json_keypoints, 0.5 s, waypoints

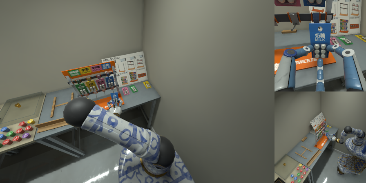R 520 107 84, 95 -20 -23, -29 -83 -48, 43, tips 0 -30 146, 25 14 146, -26 15 146. Base. Head -22 48. Camera 13 121 739, 62 -25 -74, -38 -93 0
{"arm": {"points": [405.4, 130.5, 110.9, 528.8, 133.0, 98.8, 510.8, 80.8, 68.3], "thumb": [0.0, -29.8, 146.2], "index": [25.5, 14.2, 146.2], "middle": [-25.6, 14.8, 145.6]}, "base": [0.0, 0.0, 0.000], "head": [-0.384, 0.839]}

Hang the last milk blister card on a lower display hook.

{"arm": {"points": [416.4, 117.5, 105.5, 538.0, 124.1, 92.7, 528.1, 83.2, 69.2], "thumb": [0.0, -19.0, 142.7], "index": [13.2, 6.4, 141.7], "middle": [-13.6, 7.7, 141.3]}, "base": [0.1, 0.0, 0.000]}
